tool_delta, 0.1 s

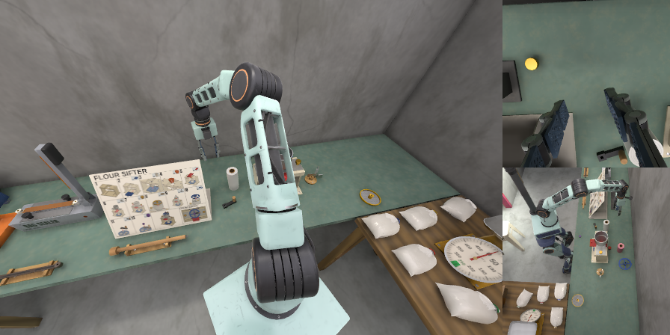R -202 565 621, 1 100 -1, 91 0 42, 51. Base. Camera 728, 0 73 69, 100 0 0

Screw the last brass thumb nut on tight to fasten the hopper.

R528455522500501455500
